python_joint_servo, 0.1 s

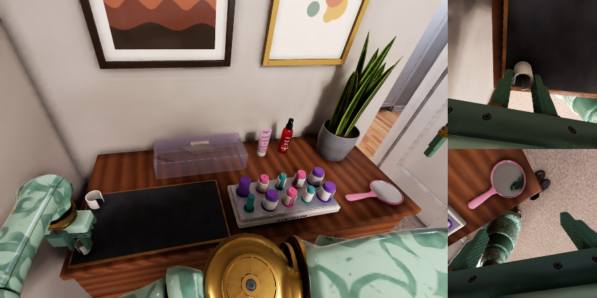R joints 100 55 -76 87 -141 139 160, 495 -355 250, 0 0 -100, 0 -100 0, 110. L joints 115 119 -114 98 112 -103 25, 194 647 46, 0 0 -100, 20 -98 0, 28. Torso joints 389. Base. Camera -56 275 638, 77 4 -64, 10 -99 6
right.servo_j([1.750, 0.958, -1.328, 1.526, -2.459, 2.431, 2.791])
right.gripper.move(0.110)
left.servo_j([2.006, 2.082, -1.991, 1.707, 1.948, -1.798, 0.431])
left.gripper.move(0.028)
torso.move(0.389)
base.move(0.000, 0.000, 0.000)

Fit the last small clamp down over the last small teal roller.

left.servo_j([2.004, 2.081, -1.988, 1.708, 1.950, -1.799, 0.432])
left.gripper.move(0.001)
